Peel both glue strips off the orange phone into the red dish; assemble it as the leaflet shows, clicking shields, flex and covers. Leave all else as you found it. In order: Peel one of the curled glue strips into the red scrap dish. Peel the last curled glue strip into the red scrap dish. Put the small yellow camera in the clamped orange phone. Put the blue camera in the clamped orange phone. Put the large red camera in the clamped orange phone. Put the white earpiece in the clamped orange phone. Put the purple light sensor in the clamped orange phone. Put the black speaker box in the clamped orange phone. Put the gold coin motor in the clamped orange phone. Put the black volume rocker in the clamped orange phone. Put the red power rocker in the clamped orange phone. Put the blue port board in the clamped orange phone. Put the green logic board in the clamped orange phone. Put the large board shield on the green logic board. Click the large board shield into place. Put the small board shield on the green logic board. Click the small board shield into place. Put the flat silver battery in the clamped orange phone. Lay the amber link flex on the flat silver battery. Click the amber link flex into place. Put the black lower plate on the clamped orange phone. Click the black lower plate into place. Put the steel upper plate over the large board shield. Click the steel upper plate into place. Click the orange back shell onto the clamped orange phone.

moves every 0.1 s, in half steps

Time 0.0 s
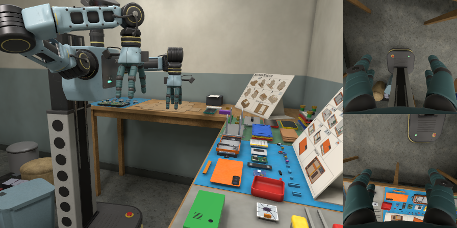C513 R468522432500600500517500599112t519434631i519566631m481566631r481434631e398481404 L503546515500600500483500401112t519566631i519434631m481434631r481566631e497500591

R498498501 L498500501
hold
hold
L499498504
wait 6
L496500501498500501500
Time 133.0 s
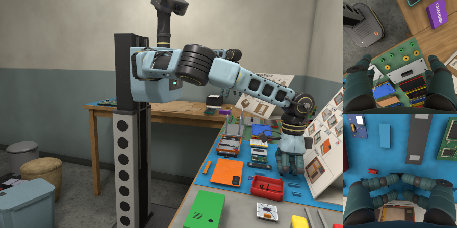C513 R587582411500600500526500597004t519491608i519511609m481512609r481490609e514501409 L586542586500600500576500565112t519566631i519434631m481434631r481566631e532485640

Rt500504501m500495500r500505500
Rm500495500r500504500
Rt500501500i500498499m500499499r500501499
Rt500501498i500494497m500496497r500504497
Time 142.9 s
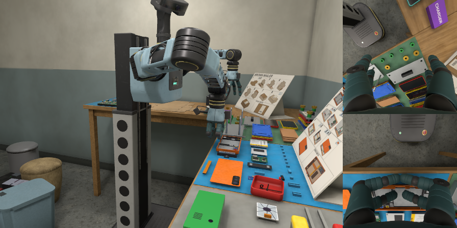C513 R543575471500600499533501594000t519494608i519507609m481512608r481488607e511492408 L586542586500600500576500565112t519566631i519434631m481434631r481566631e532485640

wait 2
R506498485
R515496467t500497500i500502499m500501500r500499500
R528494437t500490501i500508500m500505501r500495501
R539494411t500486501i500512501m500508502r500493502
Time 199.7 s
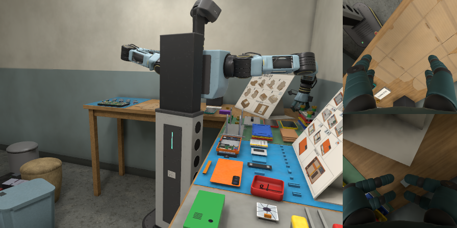C513 R690572592493599512580499560018t519482608i519516607m481516608r481483608e651499524 L497542667500600500458500591112t519566631i519434631m481434631r481566631e430485629

R504510501497468495500
R502510501497466495500t500499501i500502501
R502512501499464498500
R501512498499464498500
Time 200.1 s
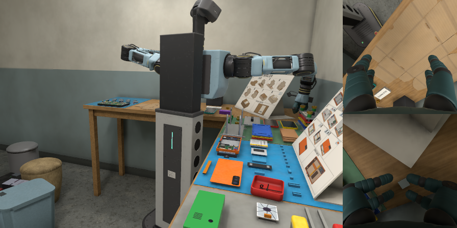C513 R691574592493599509567498574022t519481609i519519609m481519609r481481609e652500526 L497542667500600500458500591112t519566631i519434631m481434631r481566631e430485629

R501512498499464498500
R501512498499464498500
R501514498499464498500
R501512496499464498500
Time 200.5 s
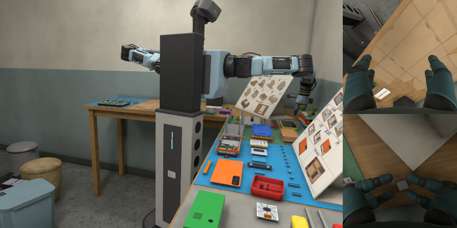C513 R691576592492599507551498586022t519481609i519519609m481519609r481481609e652501528 L497542667500600500458500591112t519566631i519434631m481434631r481566631e430485629

R501510496497466497500
R501508496497468497500
R501508496497470497500e499498512 Le501502502
R501506496499472498500e500496515
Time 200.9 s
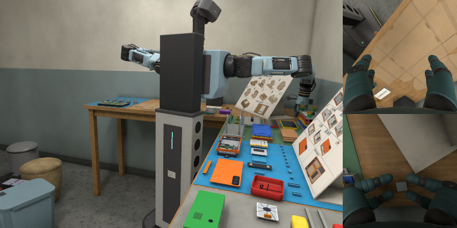C513 R692578591493600504535499594022t519481609i519519609m481519609r481481609e651502530 L497542667500600500458500591112t519566631i519434631m481434631r481566631e430485629

R501504496499474498500
R501502496499478498500
R501500498497480497500
R501500498
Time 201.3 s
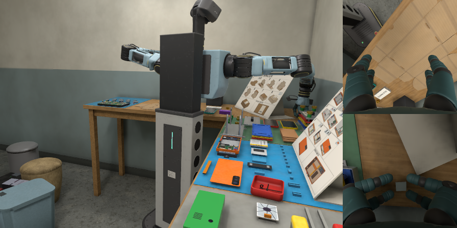C513 R692579591494600502522500597022t519481609i519519609m481519609r481481609e651501531 L497542667500600500458500591112t519566631i519434631m481434631r481566631e430485629

hold
hold
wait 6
R498506499
R496512501501500502500
